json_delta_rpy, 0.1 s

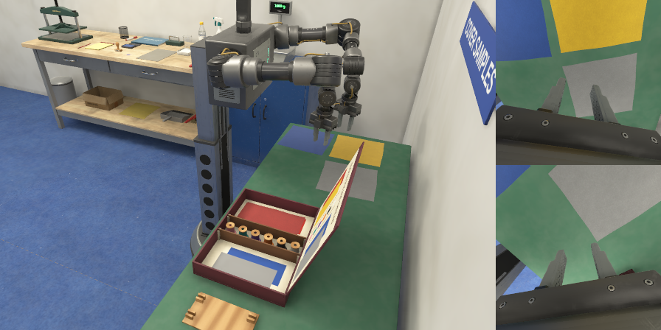R 432 -54 997, 0 0 -100, 92 -40 0, 42. L 509 119 997, -1 0 -100, 91 -40 0, 42. Base. Camera 607 -1405 1752, -30 78 -56, 93 36 0

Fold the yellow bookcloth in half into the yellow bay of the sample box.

{"base": {"forward": 0.0, "left": 0.0, "turn_left": 3.0}}
